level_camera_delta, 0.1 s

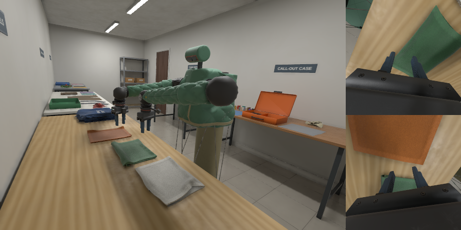R -350 343 1086, -1 100 0, 52 0 85, 47. L -154 344 971, 0 100 0, -52 0 -86, 44. Base. Camera 1264, 1 24 97, 100 -6 0

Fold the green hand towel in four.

R544507489500516500500 L524508461499516500500
